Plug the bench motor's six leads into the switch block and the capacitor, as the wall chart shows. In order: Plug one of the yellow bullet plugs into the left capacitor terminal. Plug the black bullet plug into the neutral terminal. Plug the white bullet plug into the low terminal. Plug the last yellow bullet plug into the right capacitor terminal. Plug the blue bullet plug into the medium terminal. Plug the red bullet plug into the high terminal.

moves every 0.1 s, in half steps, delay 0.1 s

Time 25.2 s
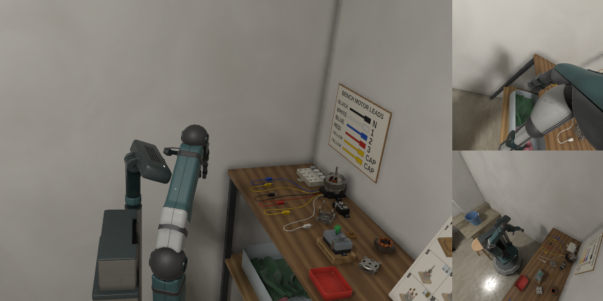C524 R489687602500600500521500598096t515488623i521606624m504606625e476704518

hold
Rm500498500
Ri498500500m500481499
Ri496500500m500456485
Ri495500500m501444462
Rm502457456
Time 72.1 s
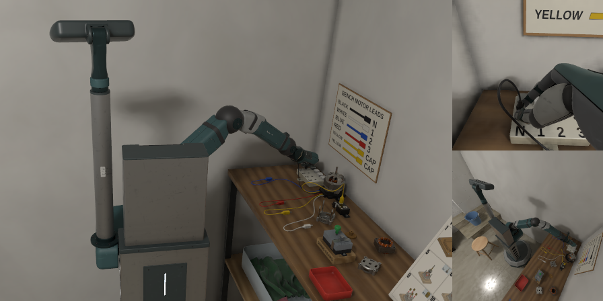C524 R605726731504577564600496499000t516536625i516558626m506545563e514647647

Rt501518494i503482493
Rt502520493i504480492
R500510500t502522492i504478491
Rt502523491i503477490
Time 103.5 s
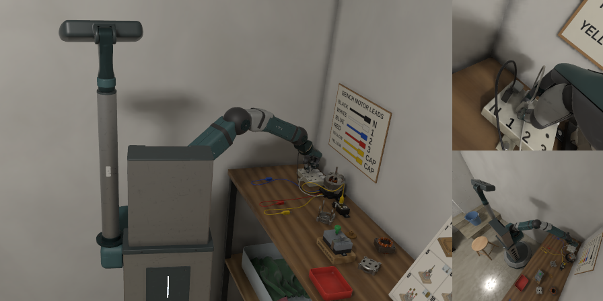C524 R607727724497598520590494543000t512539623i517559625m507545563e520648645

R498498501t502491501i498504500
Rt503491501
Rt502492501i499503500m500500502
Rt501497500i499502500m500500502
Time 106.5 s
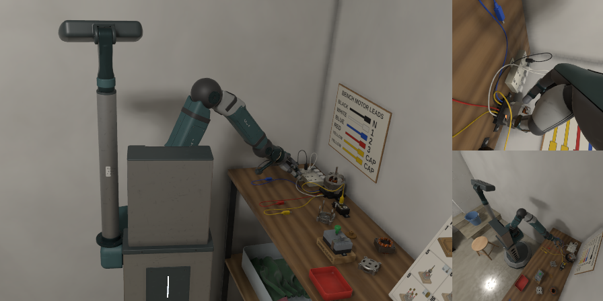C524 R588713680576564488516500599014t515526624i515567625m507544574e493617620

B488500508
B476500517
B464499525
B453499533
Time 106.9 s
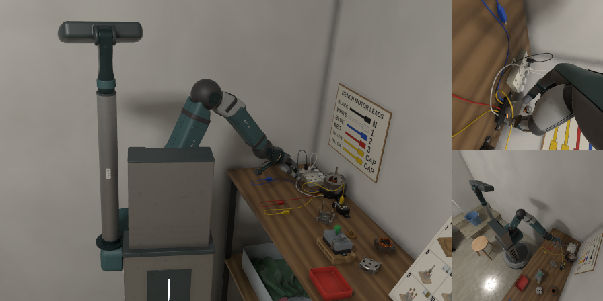C524 R586713677576564490513500599014t515526624i515567625m507544574e493617612

R498500501 B445498537
B439498540
B437497541
B436497541
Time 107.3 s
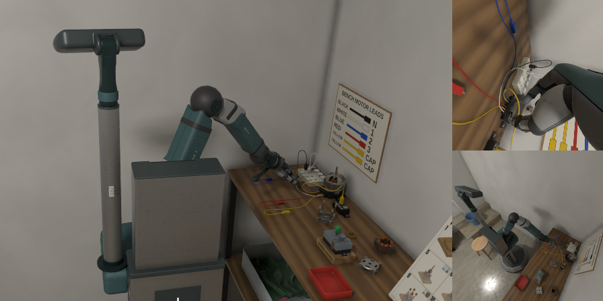C524 R580713666577564498502500600014t515526624i515567625m507544574e495617590

B438497539
B444498535
B452498530
B461499524
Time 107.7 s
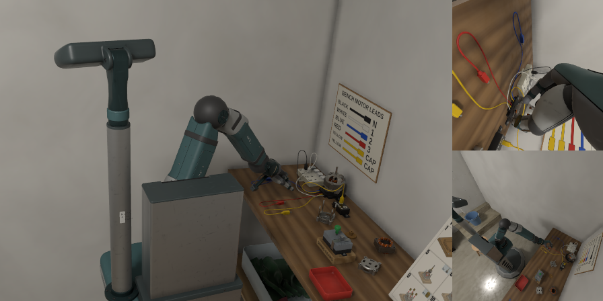C524 R575713653576564508490500599014t515526624i515567625m507544574e499617569

R501500502 B473499516
R502500501 B486499509
hold
hold
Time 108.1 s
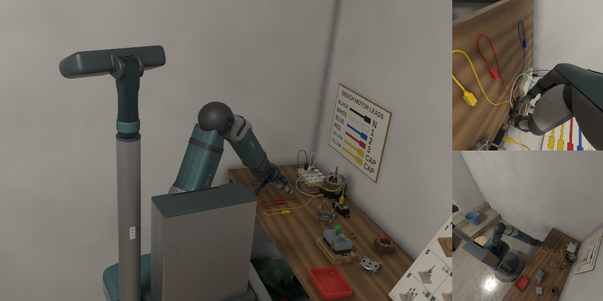C524 R574713648576564511485500599014t515526624i515567625m507544574e501617563

hold
hold
R499518496 B500500500
R495536491498500499500
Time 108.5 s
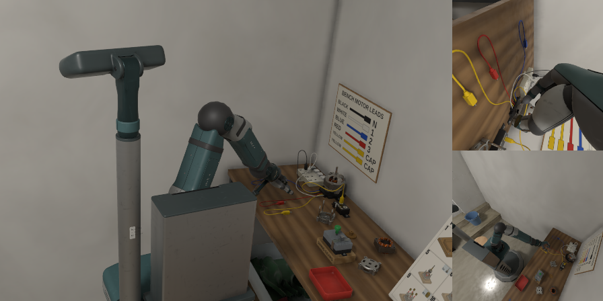C524 R574713649576564511486500599014t515526624i515567625m507544574e502617563

R494554487
R493562485498500499500
R495564485
R497556489498498499500
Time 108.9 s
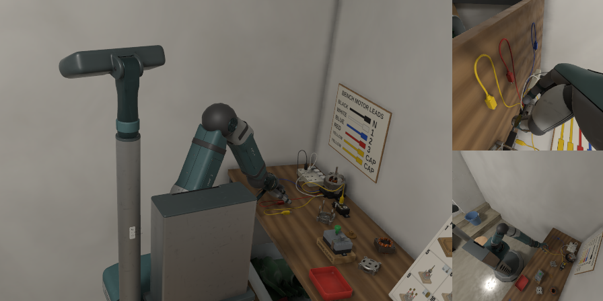C524 R573725646576564510485502599014t515526624i515567625m507544574e506620568

R496544493
R497532497
R500516500
hold
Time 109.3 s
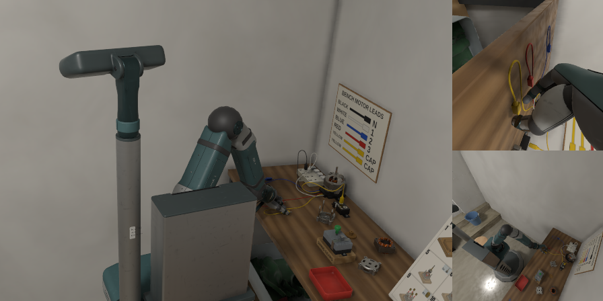C524 R572734644577564510485503599014t515526624i515567625m507544574e509623572

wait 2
R500500500
Rt500505500i500496500
R502502499
R502504501t500502500i500499500
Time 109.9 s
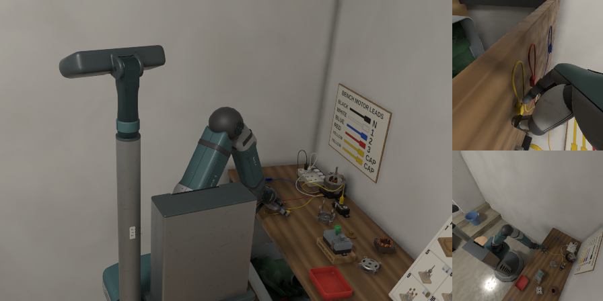C524 R572734644577563510485503599012t515528624i515566625m507544574e509623572

R502506501t500506499i500495499
R500504500500500500500t500501500i500499500
Rt500508498i501492498m500500499
Rt499503500i500498500m499500500
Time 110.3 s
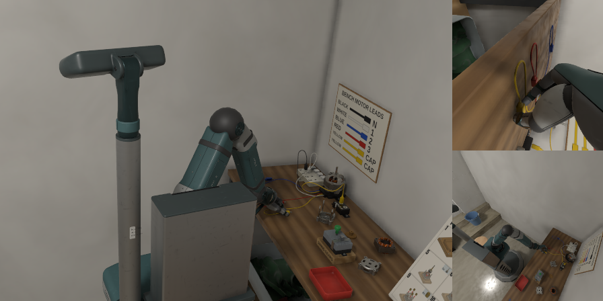C524 R573735645577563510485503599006t516532624i515562625m507544574e509624573

R500502500i500497501
Rt500499500i500501500m500500501
Rt501508497i501493497m500500498
Rt503516494i503485494m500500497
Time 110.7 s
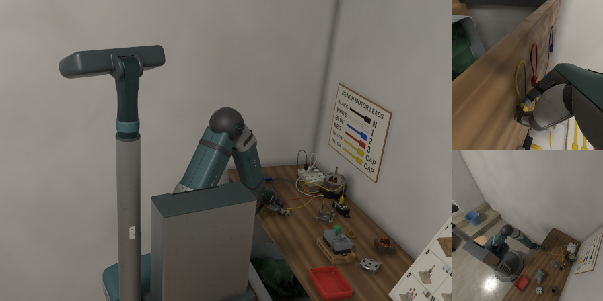C524 R573735645577563510485503599003t515534624i516560625m506544574e509624573

Rt502517494i503484494
Rt502516494i503484494m500500497
R500502500500500500500t502516494i503483493m500500497
Rm500500497
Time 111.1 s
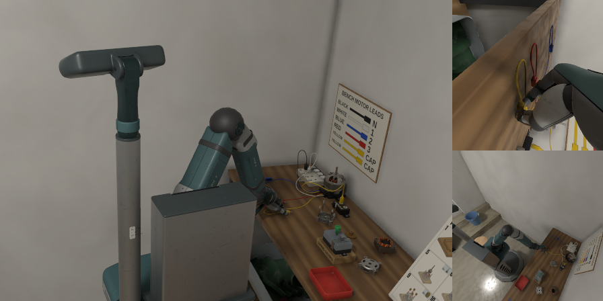C524 R573735645577563510485503599000t516537623i516558624m506544570e509624573

R499502498m500500497
hold
R500500500501502502500m500500497
R504484499504506507500
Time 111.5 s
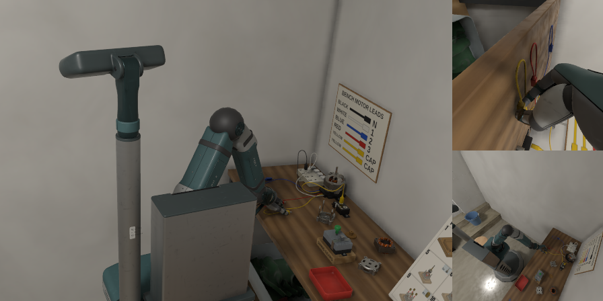C524 R573735645577563510485503599000t516537623i517558624m506544567e509624573

R510464499508512512500m500500497
R523448499515522521500t501510497i500489496m500500497
R535446498522530531500t501505499i499494498
R546456499526538536500i500494498m500501498
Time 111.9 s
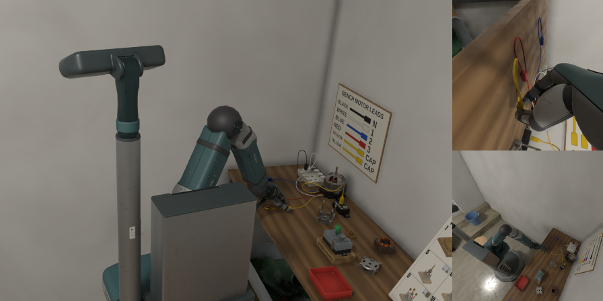C524 R576727644569572507497493600000t515537623i516558624m506544563e507620568

R553468496528540537500
R555476496530542537500t501507498m500501500
R555480494532542536500
R555480494532542536500
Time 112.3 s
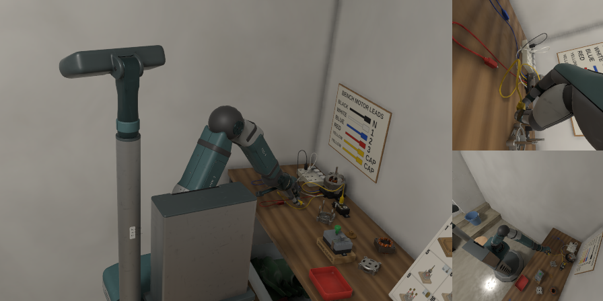C524 R586721644549587506532476592001t516536624i516559624m506545562e510621566

R556480493531542534500
R556480491533542534500
R556482491533544534500
R556482491533544534500
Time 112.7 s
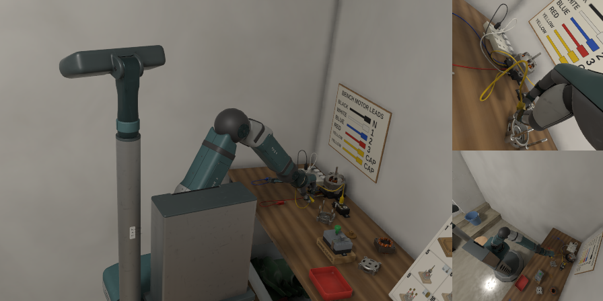C524 R597717643528595517566469569001t516536624i516559624m506545562e514622565

R555482489535544531500t501508498i501492498
R553482490535542531500t501507498i501493498
R555482489535542531500t501508498i501492498
R555484489536544531500
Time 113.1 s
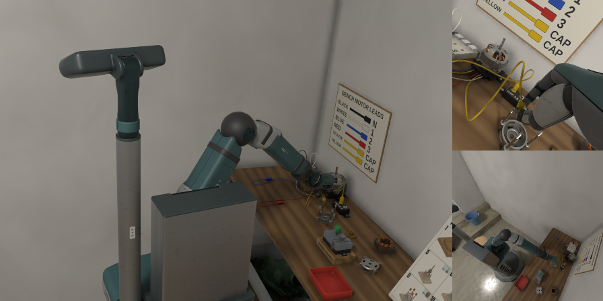C524 R608713642512593535590475536001t516536624i516559625m506545562e519625565

R553484488536544529500t502510497i502490497
R549484489535540527500t502511496i502488495
R547486490533538526500t502513495i503486494
R538488493525530520500t501515494i502484493
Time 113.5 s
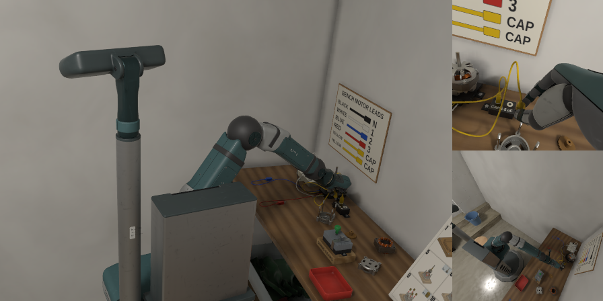C524 R619709641507583556600491501000t516536624i516558625m506545562e524627565

R525492494519520513500t501513495i502487495
R513496496510510505500t501511496i501489496
Rt501506498i501494498
R501500498500500500500
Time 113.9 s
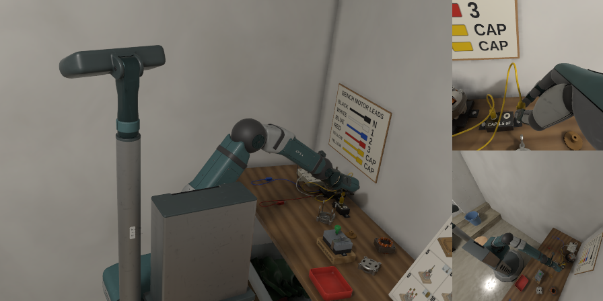C524 R623707640508576564599500487000t516536623i516558624m506545563e525628565

hold
R501502502
R508512514
R517526528500498500500
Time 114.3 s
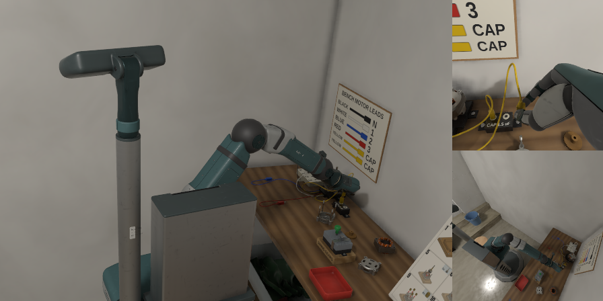C524 R624708641508576564599500487001t516536623i516559624m506545563e526629566

R527542540501498502500
R530546545501498502500
R527546540
R519540528t500509497i501491497
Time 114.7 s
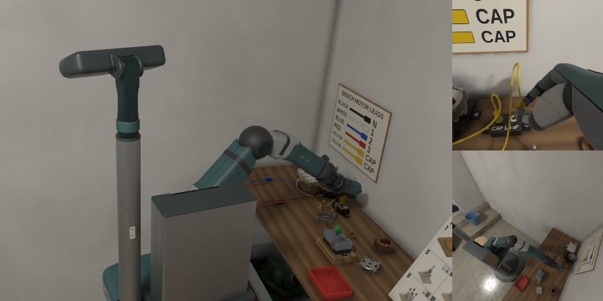C524 R629717649506577564599501489001t516536623i516559624m506545563e533639572

R511532515500500500500t500507498i501493498
R507526508
R503514503
hold
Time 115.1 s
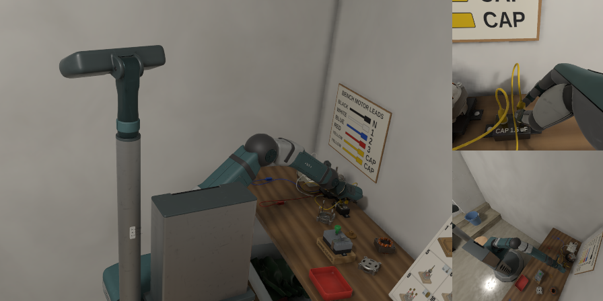C524 R632724652505577564599502490001t516536623i516559625m506545563e536644575

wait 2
R500500500500500500500
hold
R499502502
R499504502
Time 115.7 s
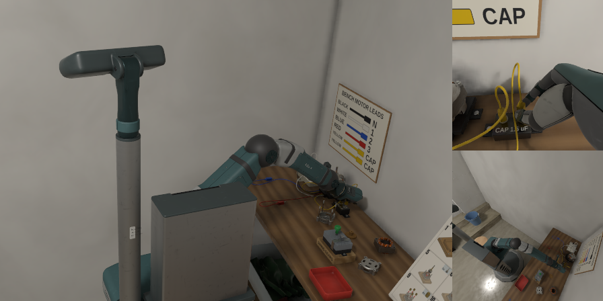C524 R632724653505577564599502490001t516536623i516559625m506545563e536644575

R500508500
R500510500499500498500
R498512501
R498514501t500508498i501492498
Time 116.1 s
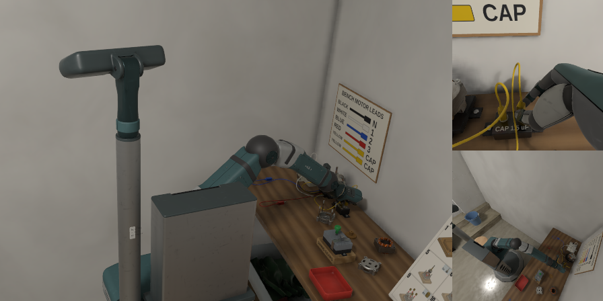C524 R632725653506576564599501490001t516536623i516559625m506545563e537644575

R498516501t500510497i501490497
R498516501t500512496i502488496
R498516501t500514495i502486495
Rt501516494i503484494
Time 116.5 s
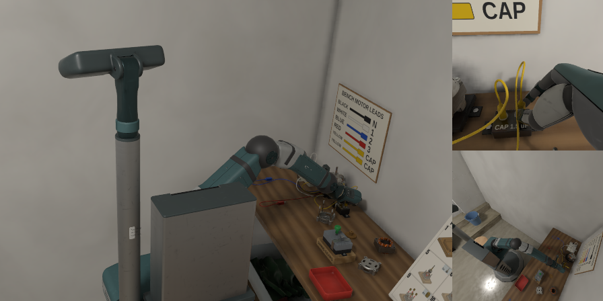C524 R632726653506576565599500490000t516537623i516558625m506545563e537644575

Rt501518493i503482493
hold
R501510502494496502500t501516494i503483493
R501506502485492500500t501515495i503484494
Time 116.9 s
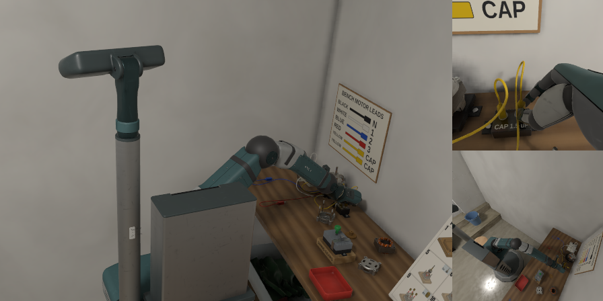C524 R632726652506577564600500491000t517537623i516558625m506545563e537645575

R501504502477484499500t500514495i502485494
R503504503468474497500i502486495
R504504505460466493500t500514495
R502504506457460490500
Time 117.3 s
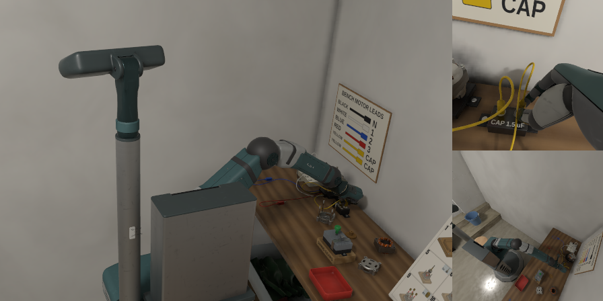C524 R632726652499589546600497509000t517537623i516558625m506545563e538647576

R502504506461460489500
R501504504467462487500
R501506502478472490500
R500506500488486495500t498513496i502486495
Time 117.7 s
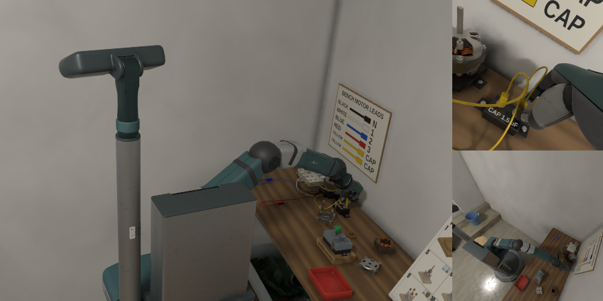C524 R632726653498597523594494535000t518537623i516559625m506545563e539650578

R500506500496496499500
hold
hold
R499510498
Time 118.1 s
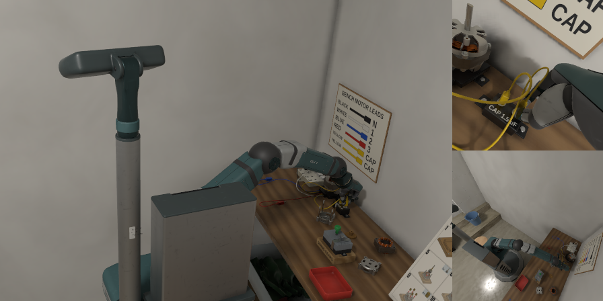C524 R632726653498598522593494536000t518538624i516559625m506545563e539651578

R499512496t500520491i504479491
R499518496t500526488i505473487
R501522498
R501528498i504472486
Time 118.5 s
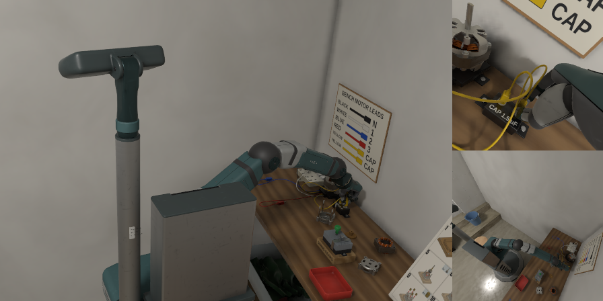C524 R632726653499597522593493536000t519539623i517559625m506545563e540651578

R499534498t500525488
R499536498
R499540498
hold
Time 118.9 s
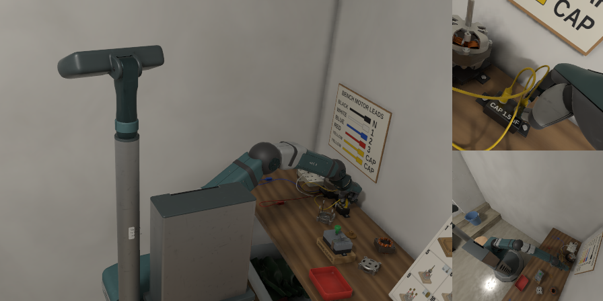C524 R632728653499597523593492536000t519539623i516559625m506545563e540651578

hold
R502524499
R502514499
R502508499
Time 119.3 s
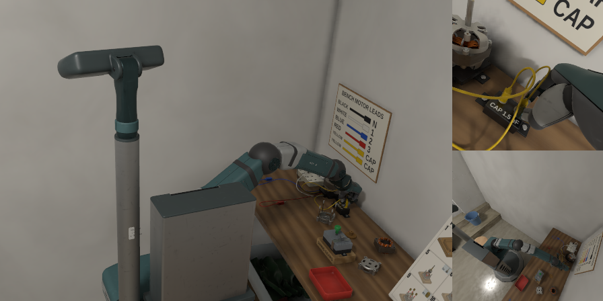C524 R632727653499597522593493536000t519539623i516559625m506545563e540651578

R499502498
R499498498
R499496498
hold
